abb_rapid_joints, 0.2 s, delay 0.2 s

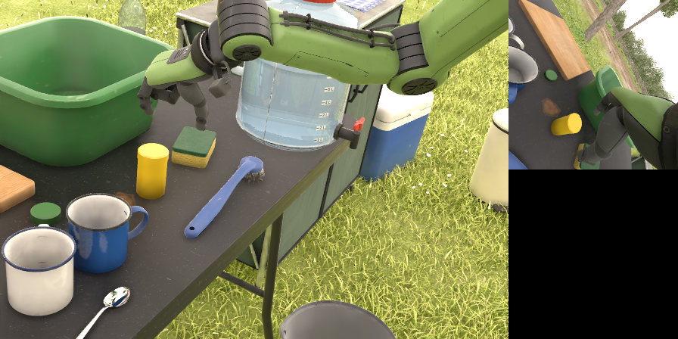R joints 3 39 105 -86 31, 451 -465 158, -19 -33 -92, 84 -54 2, 49, tips 15 3 124, 15 90 125, 6 44 74, -10 40 66. Torso joints 755. Camera 644 433 610, -31 -81 -50, -95 27 14
MoveAbsJ [2.7,38.7,104.6,-85.9,31.1], vmax, fine, tool0;
g_MoveTo 48.7;
Set_thumb [14.6,2.9,124.3];
Set_index [14.5,89.6,125.5];
Set_middle [6.2,43.6,74.3];
Set_ring [-9.8,40.0,65.8];
Set_torso [754.7];

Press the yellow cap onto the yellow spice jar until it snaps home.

Stop;
